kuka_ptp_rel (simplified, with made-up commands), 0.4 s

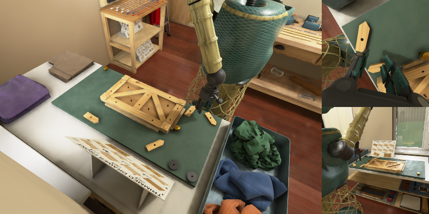R joints 135 -4 46 126 -61 -33 31, 466 116 105, 0 -1 -100, 90 -44 1, 42. Torso joints 615. Base. Camera 1118 338 825, -50 -41 -76, -69 72 7

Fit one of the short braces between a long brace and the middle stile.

PTP_REL {A1 -0.64, A2 -6.92, A3 2.11, A4 -1.16, A5 -0.94, A6 2.65, A7 5.25}
